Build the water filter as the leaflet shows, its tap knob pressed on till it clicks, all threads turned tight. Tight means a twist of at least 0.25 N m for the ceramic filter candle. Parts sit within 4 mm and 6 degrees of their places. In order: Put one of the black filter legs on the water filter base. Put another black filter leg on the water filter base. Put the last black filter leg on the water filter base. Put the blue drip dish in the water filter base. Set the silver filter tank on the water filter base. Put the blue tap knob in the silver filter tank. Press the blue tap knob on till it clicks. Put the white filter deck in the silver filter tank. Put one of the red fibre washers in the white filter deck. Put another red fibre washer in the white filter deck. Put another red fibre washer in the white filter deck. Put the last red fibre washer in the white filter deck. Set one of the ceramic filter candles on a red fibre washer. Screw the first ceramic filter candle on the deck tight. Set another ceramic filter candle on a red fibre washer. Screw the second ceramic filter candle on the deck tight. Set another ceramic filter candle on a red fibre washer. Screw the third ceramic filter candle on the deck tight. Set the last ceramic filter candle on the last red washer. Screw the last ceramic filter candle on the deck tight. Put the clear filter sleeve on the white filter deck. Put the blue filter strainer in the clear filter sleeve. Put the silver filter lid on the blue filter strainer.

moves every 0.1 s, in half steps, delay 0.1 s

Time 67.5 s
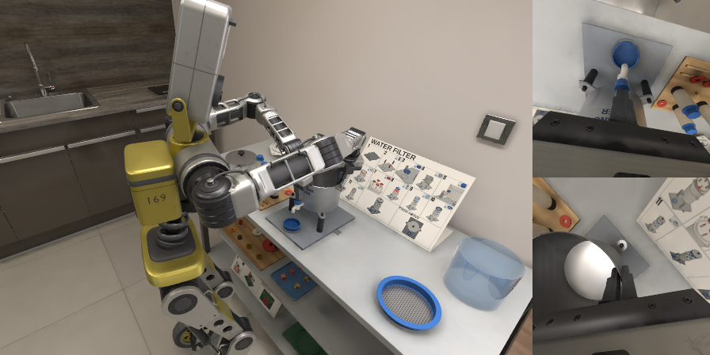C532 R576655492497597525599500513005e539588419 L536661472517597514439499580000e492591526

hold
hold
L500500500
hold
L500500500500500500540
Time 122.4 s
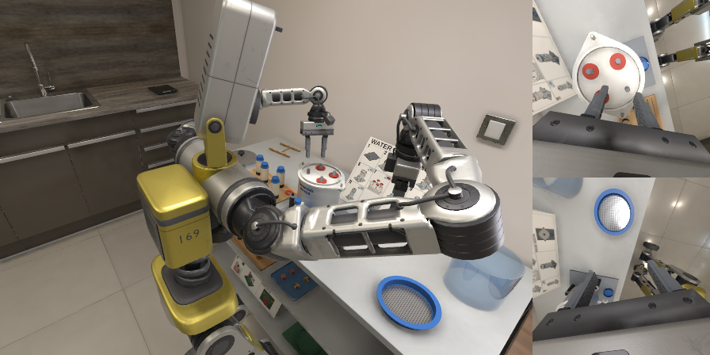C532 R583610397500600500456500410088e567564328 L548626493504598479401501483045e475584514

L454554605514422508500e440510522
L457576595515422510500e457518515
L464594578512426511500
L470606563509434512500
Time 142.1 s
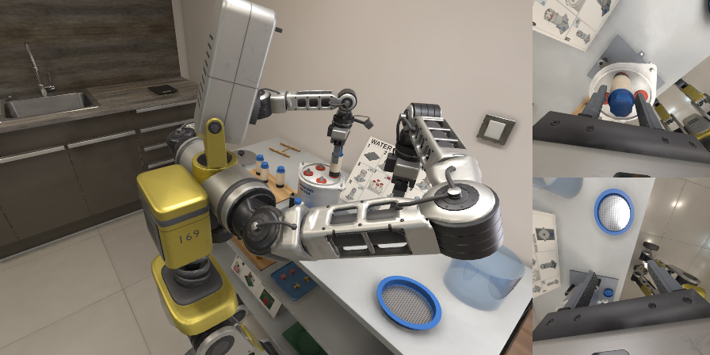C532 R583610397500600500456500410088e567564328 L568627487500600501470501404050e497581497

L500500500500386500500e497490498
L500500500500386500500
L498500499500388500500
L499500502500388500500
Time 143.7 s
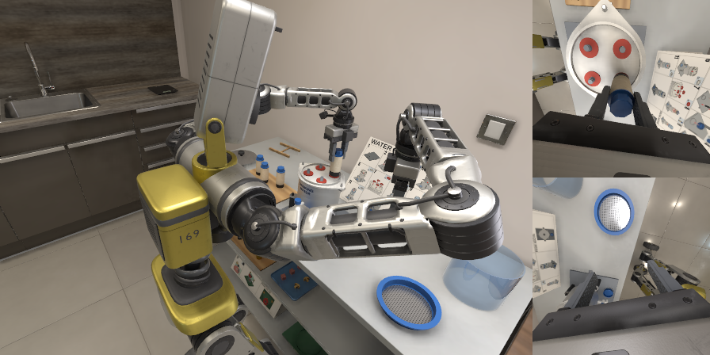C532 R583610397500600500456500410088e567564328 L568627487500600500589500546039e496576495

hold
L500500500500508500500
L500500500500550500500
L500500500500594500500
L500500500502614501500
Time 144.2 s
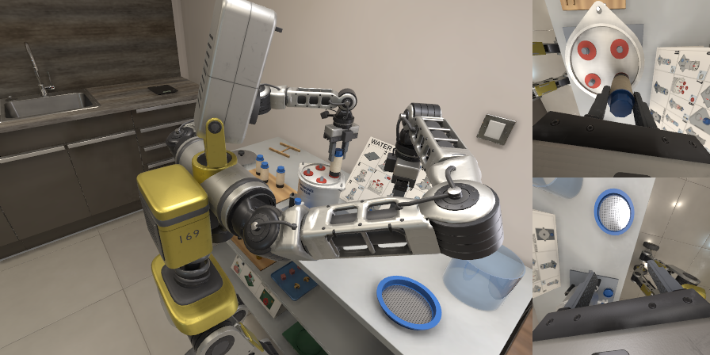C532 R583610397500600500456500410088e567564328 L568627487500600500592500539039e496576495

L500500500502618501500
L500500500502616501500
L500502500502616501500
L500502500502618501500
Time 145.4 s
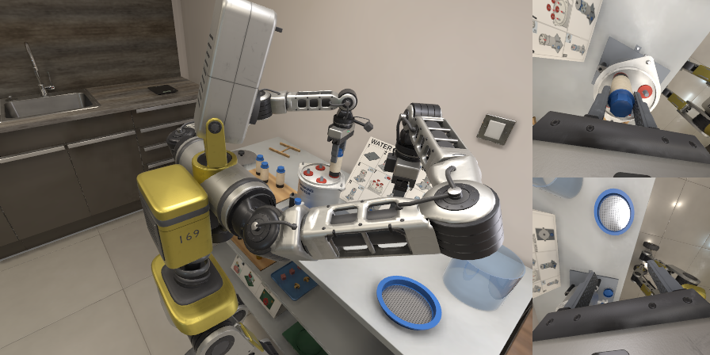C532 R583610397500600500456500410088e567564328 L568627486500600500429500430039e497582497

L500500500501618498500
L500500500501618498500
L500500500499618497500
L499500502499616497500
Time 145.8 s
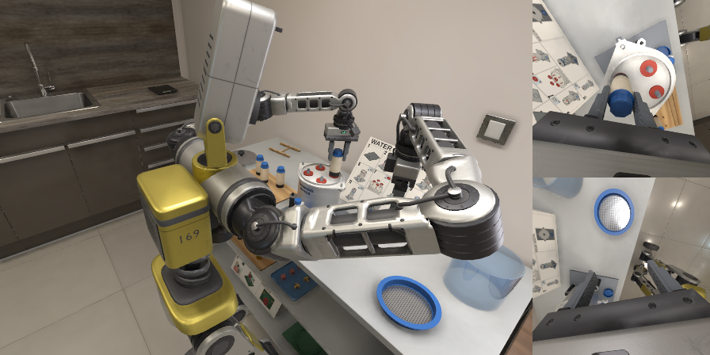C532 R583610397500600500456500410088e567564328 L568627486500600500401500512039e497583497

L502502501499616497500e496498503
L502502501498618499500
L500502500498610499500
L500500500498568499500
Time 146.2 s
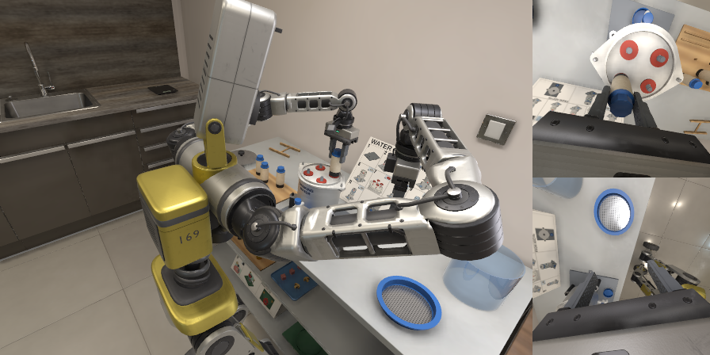C532 R583610397500600500456500410088e567564328 L568627487500600500447500585039e497583497

hold
hold
L500500500498500499500
L500500500498500499511
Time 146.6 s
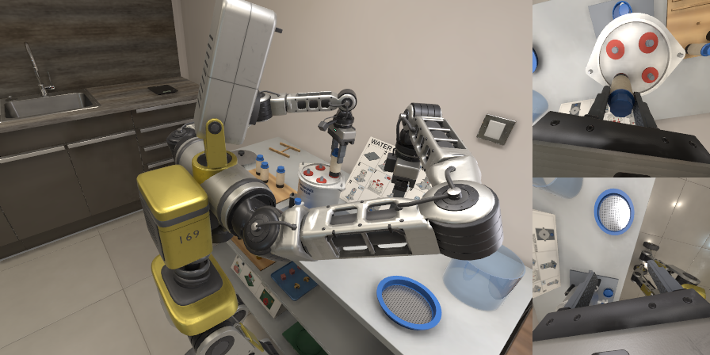C532 R583610397500600500456500410088e567564328 L568627487500600500475500597039e497584497

hold
hold
hold
L500500500500492500500
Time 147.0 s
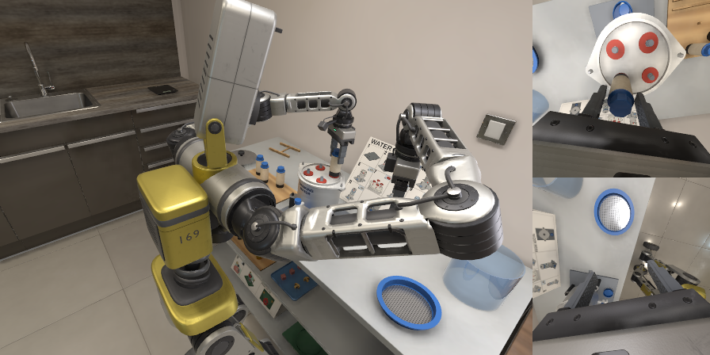C532 R583610397500600500456500410088e567564328 L568627487500600500475500597050e497584497

L500500500500450500500
L501500498500406500500
L501500498500388500500
L500500500500384500500
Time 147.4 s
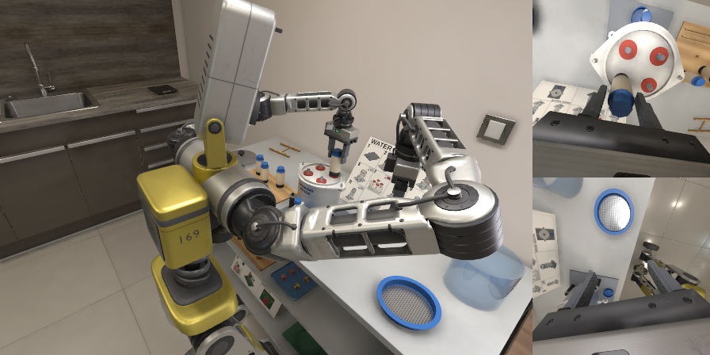C532 R583610397500600500456500410088e567564328 L568627487501600500441501581050e497583497

L500500500500382500500
L502500501500382500500
L502500501500384500500
L500500500498384499500
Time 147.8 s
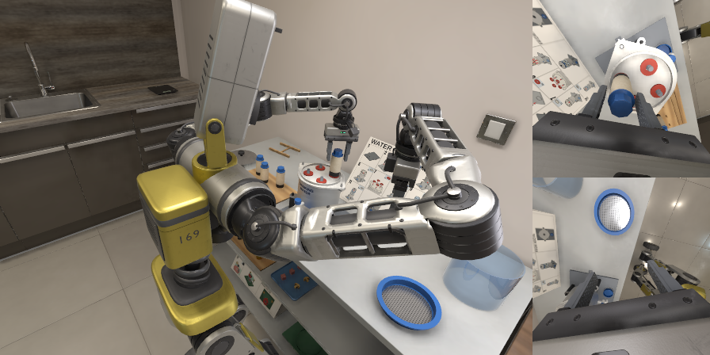C532 R583610397500600500456500410088e567564328 L568627487500600500400500494050e497583497

L500500500498382499500
L499500502500382500500
L500500500500384500500
L500500500500384500500e499488497
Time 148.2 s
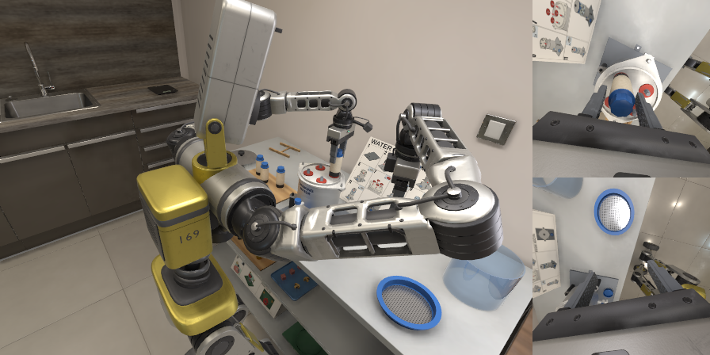C532 R583610397500600500456500410088e567564328 L568627487501600500434501425050e497582497

L500500500500382500500
L500500500500382500500
L500500500500384500500
L500500500500384500500
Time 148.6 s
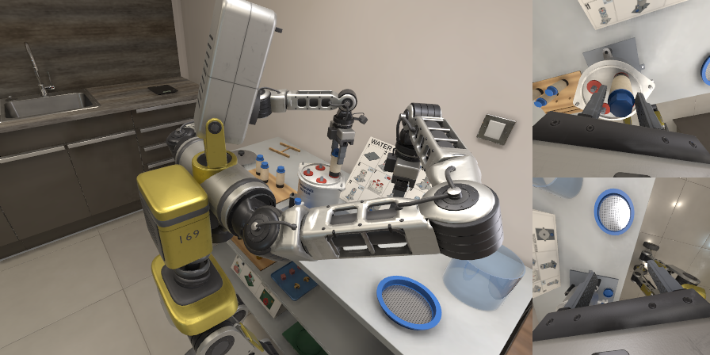C532 R583610397500600500456500410088e567564328 L568627487500600500517500401050e497580496

L500500500500382500500
L500500500500382500500
L500500500500384500500
L499500502500384500500
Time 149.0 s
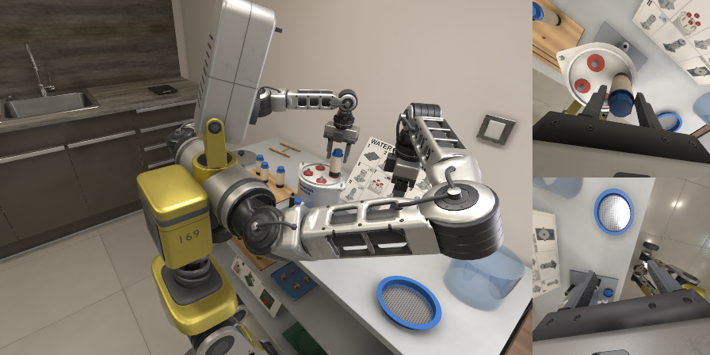C532 R583610397500600500456500410088e567564328 L568627487500600500588500452050e497579496

L499500502500382500500
L500500500498390499500
L500500500500432500500
hold
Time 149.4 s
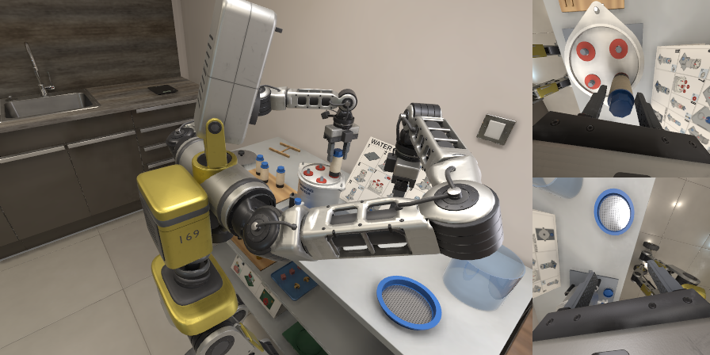C532 R583610397500600500456500410088e567564328 L568627487500600500593500536050e497577496

L500500500500498500500
hold
L500500500500500500460
L499500497500500500460
L501500498500500500460
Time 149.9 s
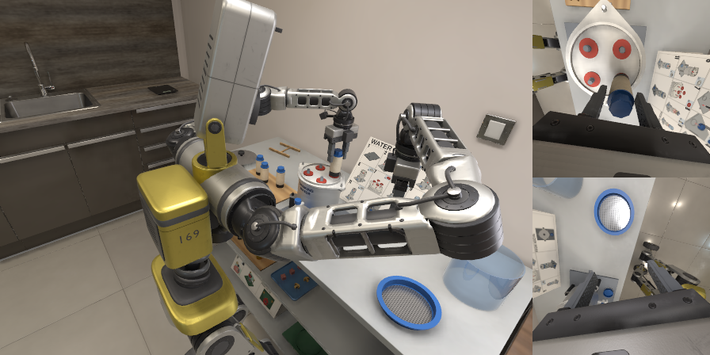C532 R583610397500600500456500410088e567564328 L568627487500600500589500545050e497577495

L500500500500500500490
L500500500500508500490
L500500500500550500490e500498500
L500500500500594500500
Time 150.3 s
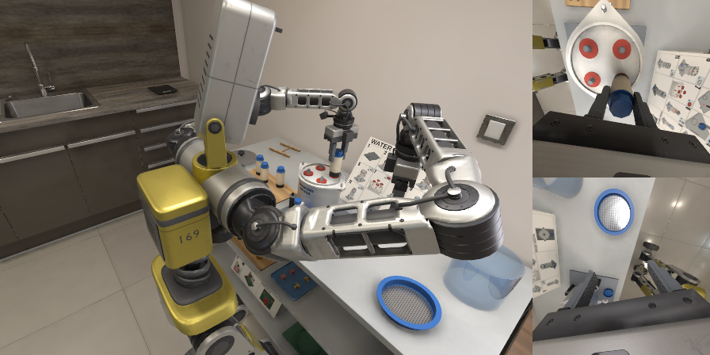C532 R583610397500600500456500410088e567564328 L568627487500600500589500545039e497577495

L500500500500614500500
L500500500500618500500
L500500500500618500500
L500500500500616500500
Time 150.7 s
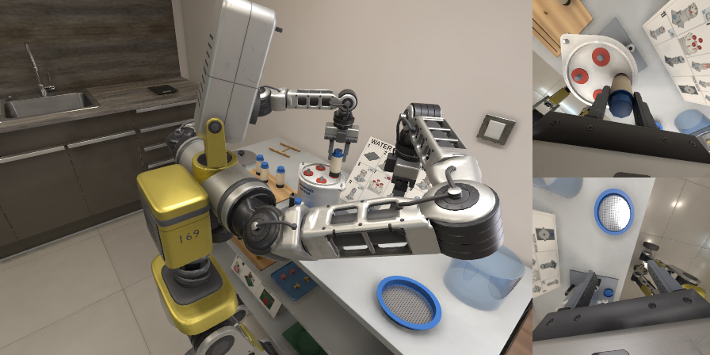C532 R583610397500600500456500410088e567564328 L568628487500600500594500466039e497578496

L500500500500616500500
L500500500502618501500
L500500500502618501500
L499500502500616500500
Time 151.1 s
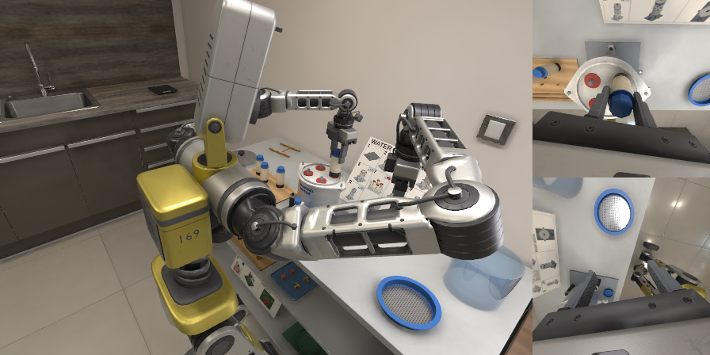C532 R583610397500600500456500410088e567564328 L568628487500600500532500405039e497580496

L499500502501616498500
L500500500503618499500
L500500500503618499500
L500500500500618500500
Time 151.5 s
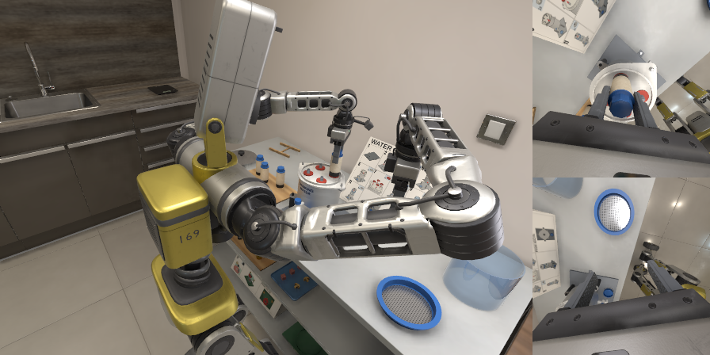C532 R583610397500600500456500410088e567564328 L568628487500600500446500416039e497582497

L500500500500618500500
L500500500501618498500
L500500500501618498500
L500500500501616498500
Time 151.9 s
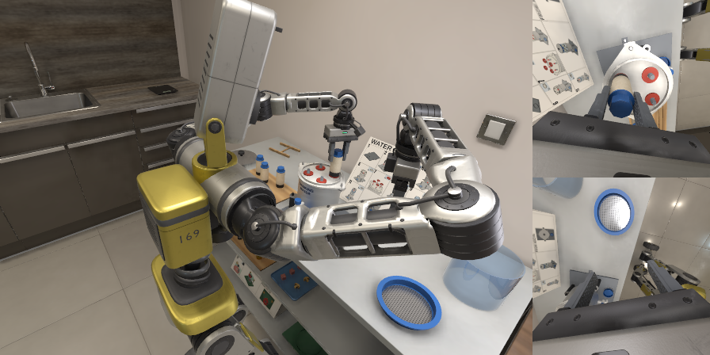C532 R583610397500600500456500410088e567564328 L568628487500600500401500490039e497583497

L500500500501616498500
L500500500501618498500
L500500500501618498500
L500500500501610498500e496496503
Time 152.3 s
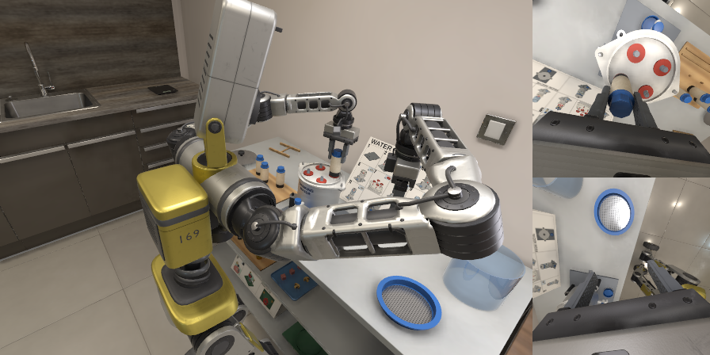C532 R583610397500600500456500410088e567564328 L568628487500600500430500571039e497584497

L500500500501568498500
hold
L500500500500504500500
hold
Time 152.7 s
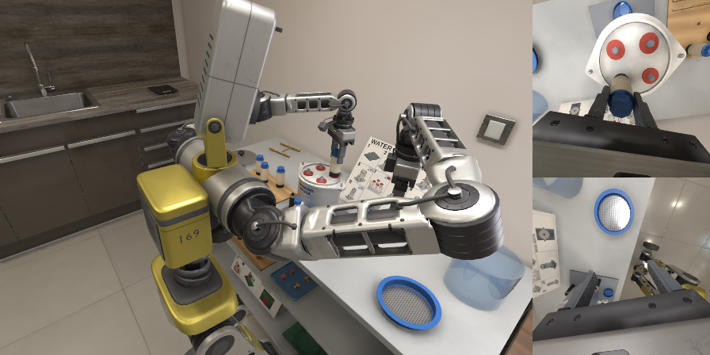C532 R583610397500600500456500410088e567564328 L568628487500600500475500597039e497584497

hold
L500500500500500500511
hold
hold
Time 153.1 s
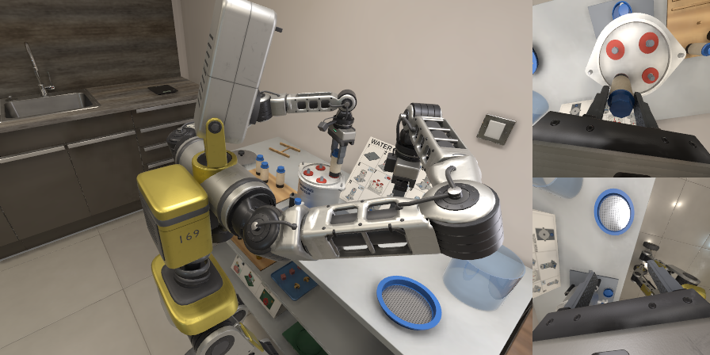C532 R583610397500600500456500410088e567564328 L568628487500600500476500597050e497584497

hold
L500500500498490499500
L500500500498450499500
L500500500500406500500
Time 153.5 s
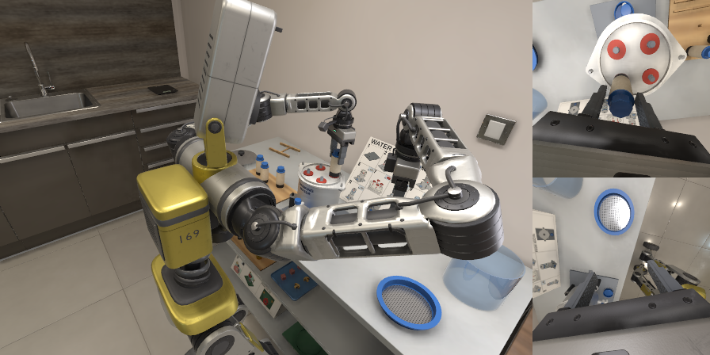C532 R583610397500600500456500410088e567564328 L568628487500600499467501595050e497584497

L502500501500386500500
L503500499500384500500
L500500500500384500500
L500500500500382500500
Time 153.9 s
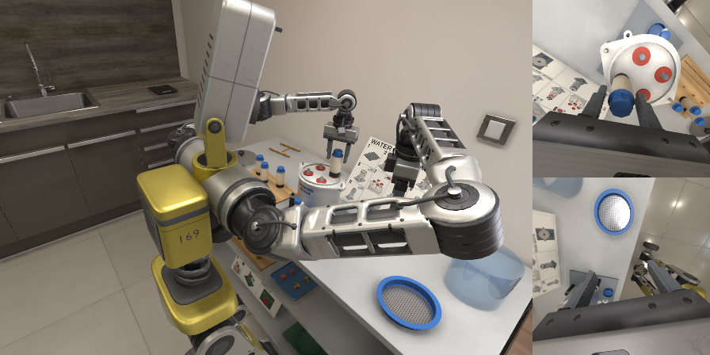C532 R583610397500600500456500410088e567564328 L568628486501600500408501538050e497583497

L500500500500382500500
L500500500500382500500
L500500500500382500500
L500500500500384500500
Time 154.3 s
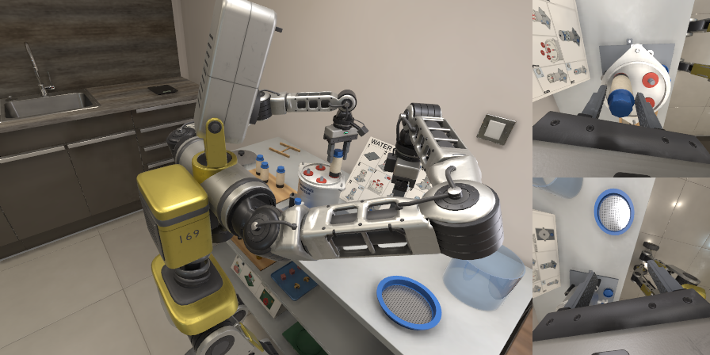C532 R583610397500600500456500410088e567564328 L568628487501600500408501461050e497582497

L500500500500384500500
L502498501500382500500e497488496
L502498501501382498500
L500500500501384498500
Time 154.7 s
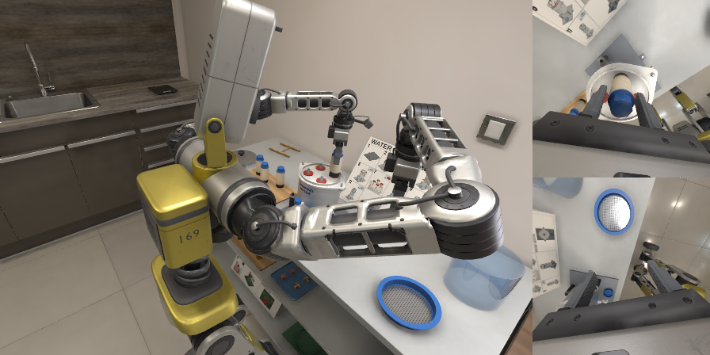C532 R583610397500600500456500410088e567564328 L568628487500600501473501404050e497581496

L497502501498384499500
L499500502498382499500
L500500500500382500500
L500500500500382500500
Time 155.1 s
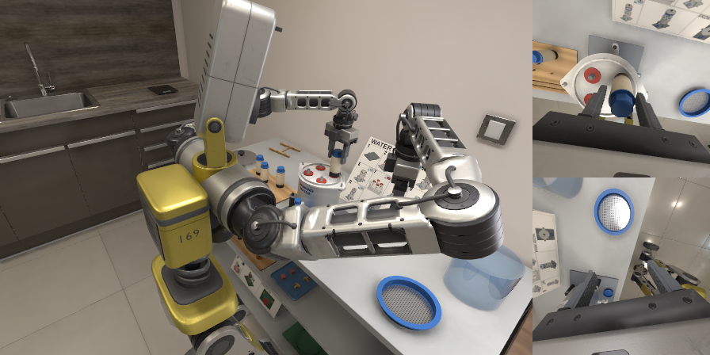C532 R583610397500600500456500410088e567564328 L568628487500600501567500426050e497580496

L500500500500384500500
L500500500500384500500
L500500500498382499500
L498500499498390499500e497486498
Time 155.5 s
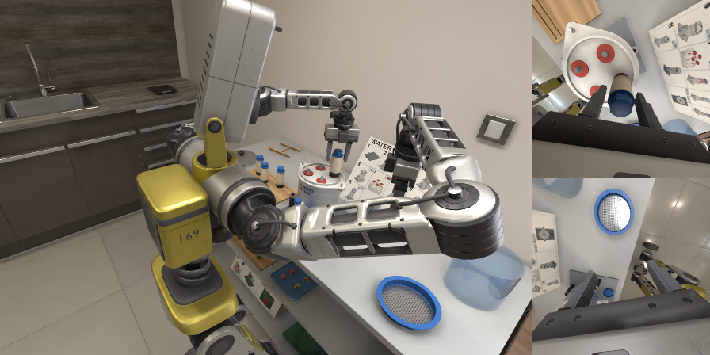C532 R583610397500600500456500410088e567564328 L568628487500600500600500506050e497578496

L498500499500432500500
hold
hold
hold
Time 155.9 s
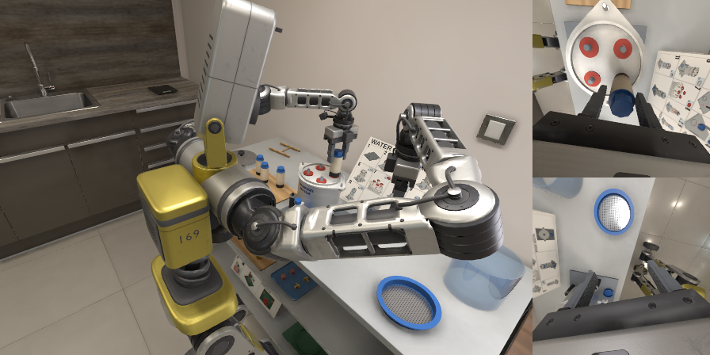C532 R583610397500600500456500410088e567564328 L568628487500600500589500546050e496576495

L499500502500500500460
L500500500500500500460
L500500500500500500461
hold
L500500500500526500500
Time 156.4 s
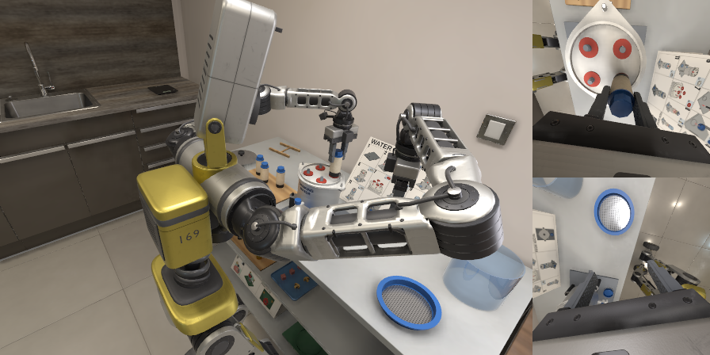C532 R583610397500600500456500410088e567564328 L568628487500600500589500546039e496576495

L500500500500574500500
L500500500500608500500
L500500500500616500500
L500500500502616501500
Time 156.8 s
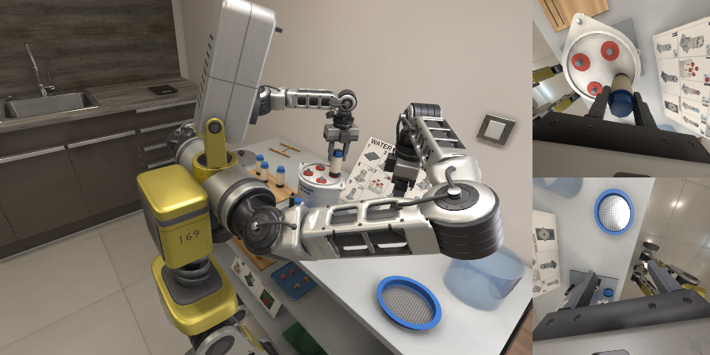C532 R583610397500600500456500410088e567564328 L568628487500600500600500499039e496578496

L500500500502618501500
L500500500502618501500
L500500500502618501500
L500500500502618501500
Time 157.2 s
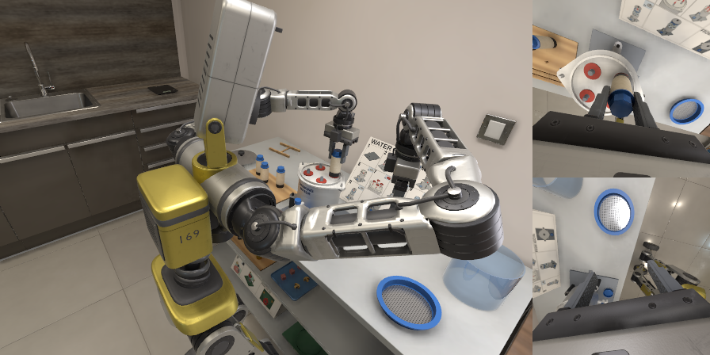C532 R583610397500600500456500410088e567564328 L568628487500600500562500421039e497580496

L500500500502616501500
L500500500503616499500
L500500500501618498500
L502500501501618498500
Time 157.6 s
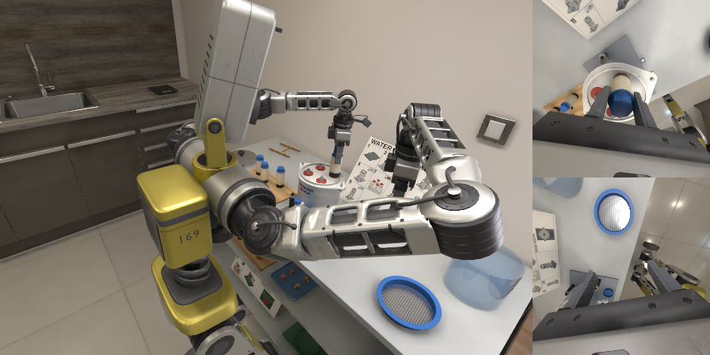C532 R583610397500600500456500410088e567564328 L568628486500600500489500401039e497581497

L502500501501618498500
L500500500501618498500
L500500500501616498500
L500500500501616498500
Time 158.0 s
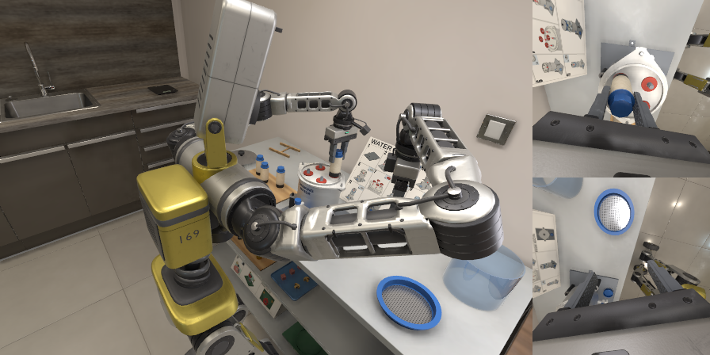C532 R583610397500600500456500410088e567564328 L568628487500600500415500447039e497583497

L500500500501618498500
L500500500501618498500
L500500500501618498500
L500500500501618498500
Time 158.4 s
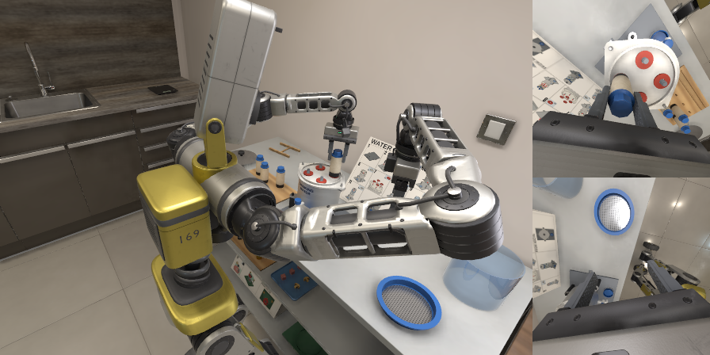C532 R583610397500600500456500410088e567564328 L568628486500600500410500543039e497584497

L499502502500620500500
L499502502499596502500
L497502501500548500500
hold
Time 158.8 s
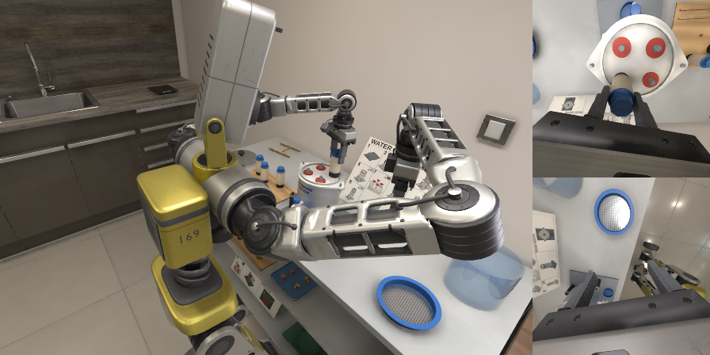C532 R583610397500600500456500410088e567564328 L568628487500600499468501595040e497585497

L499500502500506500500
hold
hold
hold
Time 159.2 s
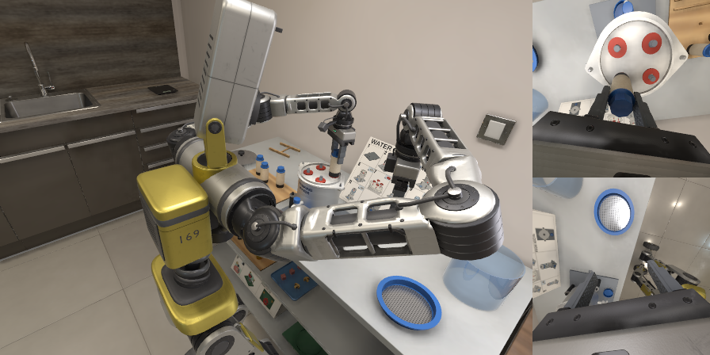C532 R583610397500600500456500410088e567564328 L568628487501600500474501597039e497585497

L498500499500502500513
hold
L499500502
hold
L500490500
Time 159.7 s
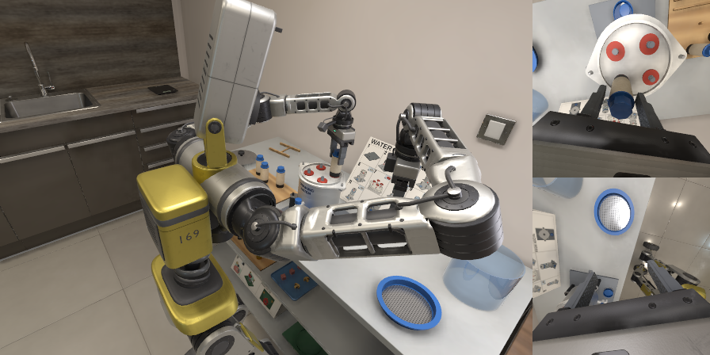C532 R583610397500600500456500410088e567564328 L568628487501600500474500597052e497585498

L501470498
L501442498
L500418500
L493418508500496500500
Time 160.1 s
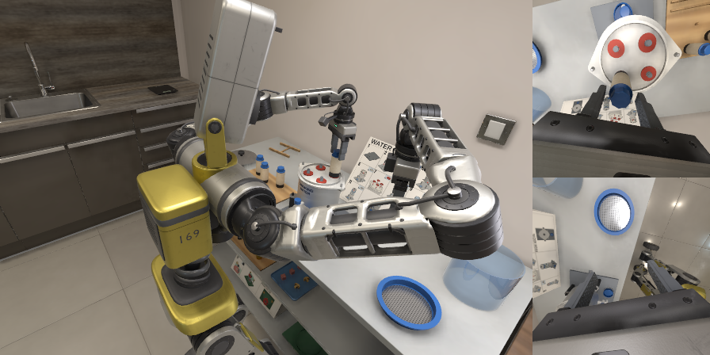C532 R583610397500600500456500410088e567564328 L568621487501600500475501597052e498582496

L480438523500490500500
L463472546500476500500e468480528
L443508569499460502500
L431532583499446502500
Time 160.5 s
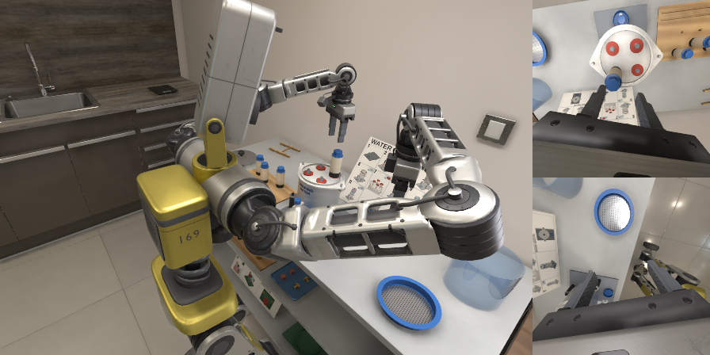C532 R583610397500600500456500410088e567564328 L564608492501600500466501594052e494575497

L427544586502434501500
L430546585502428501500
L428546584500424500500
L428546584500422500500
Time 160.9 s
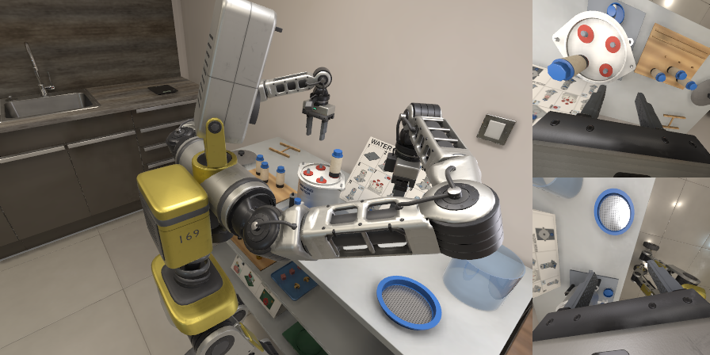C532 R583610397500600500456500410088e567564328 L548616511500600500426500567052e478580511

L430548585499422502500
L435556581499424502500
L440570572500426500500
L448584560500432500500
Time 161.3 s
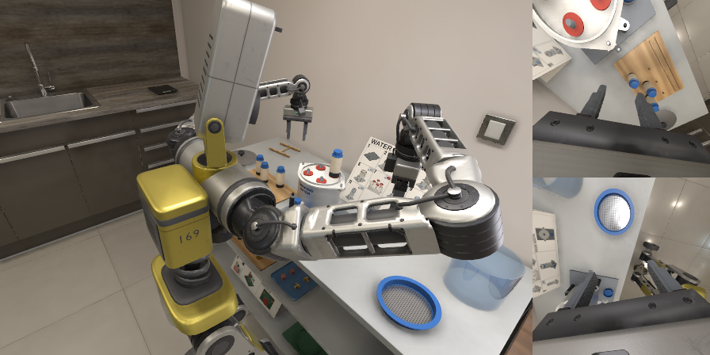C532 R583610397500600500456500410088e567564328 L533628529500600500401500514052e463586518

L459598548500440500500e460532510
L472606535502452501500
L482606520502470501500
L490594510500488500500
